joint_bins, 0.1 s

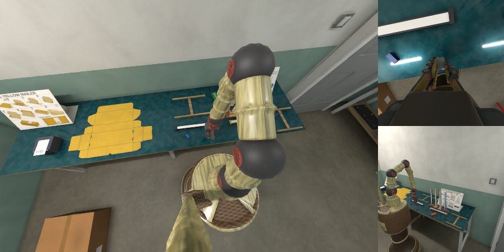R joints 4 12 44 118 -5 5 9, 372 -26 805, 1 -1 -100, -14 -99 1, 19. Torso joints 252. Base. Head -9 64. Camera 38 183 1722, 43 -7 -90, -15 -99 0

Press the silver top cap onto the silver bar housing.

136 120 121 132 131 139 124 19 128 128 128 128 128 128
